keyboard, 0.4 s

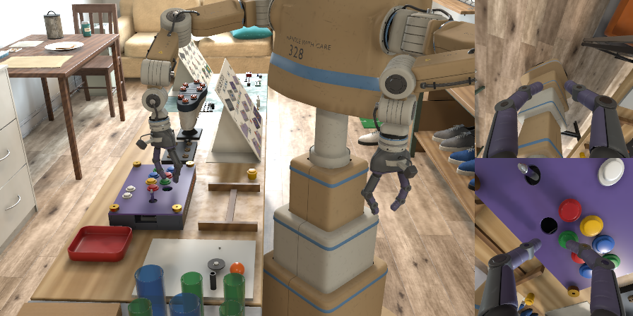R -213 665 1295, 10 99 -9, -72 14 68, 36, tips 0 -27 146, 0 26 146. L 324 587 974, 0 100 0, -95 0 -30, 32, tips 0 24 146, 0 -24 147. Base. Camera 749, -1 43 90, 100 2 0

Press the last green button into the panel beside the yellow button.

R> f3 w1 index 0 1 1
